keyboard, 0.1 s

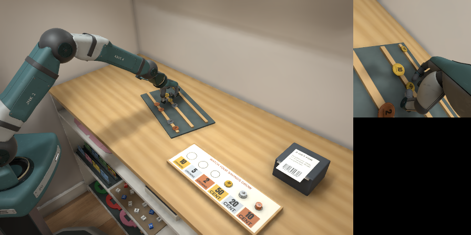R -67 681 1040, 0 100 0, 72 0 69, 14, tips 18 26 106, 18 67 108, 6 43 74. Camera 694, -3 60 80, 100 6 0

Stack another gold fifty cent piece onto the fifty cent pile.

> x5 thumb 0 5 0 index 0 -5 0
